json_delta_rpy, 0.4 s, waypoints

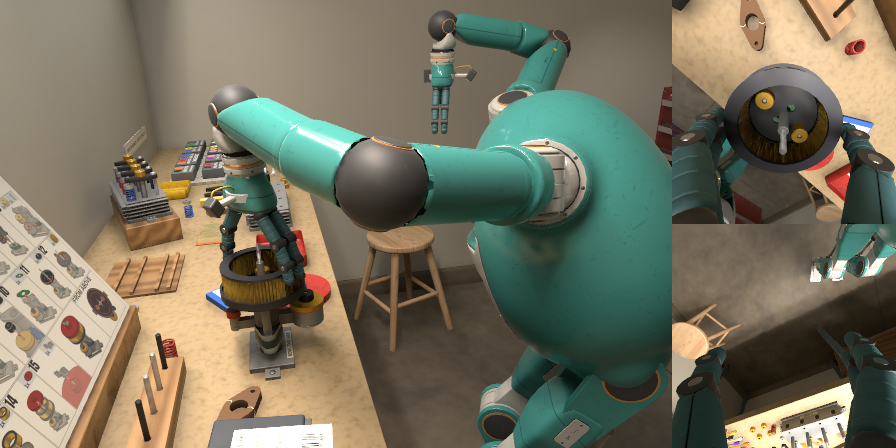R 248 -401 1081, 0 0 -100, 0 100 0, 126, tips 0 -75 146, 12 74 147, -12 74 147. L 463 326 1016, -1 -2 -100, 93 -36 -1, 125, tips 0 71 146, 12 -71 147, -12 -72 147. Base. Camera 125 1020 1374, 27 -89 -37, -96 -26 -6

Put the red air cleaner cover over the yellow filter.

{"right": {"position": {"x": -0.2, "y": 0.0, "z": 0.3}}, "left": {"position": {"x": -0.1, "y": 0.1, "z": 31.0}, "grip": 1.00, "thumb": {"thumb_x": 0.0, "thumb_y": 4.8, "thumb_z": -1.0}, "index": {"index_x": 0.0, "index_y": -2.5, "index_z": -1.0}, "middle": {"middle_x": 0.0, "middle_y": -2.6, "middle_z": -0.8}}, "base": {"forward": 0.2, "left": 0.0, "turn_left": 0.0}}
